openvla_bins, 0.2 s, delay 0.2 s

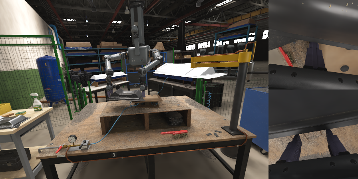R -304 72 1422, 3 97 26, -27 25 -93, 60. L 111 78 1300, 10 97 23, 26 -25 93, 0. Base. Camera 1507, -6 -97 -24

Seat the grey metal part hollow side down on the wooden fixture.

128 128 128 128 128 128 163 128 128 128 128 128 128 0 126 130 130
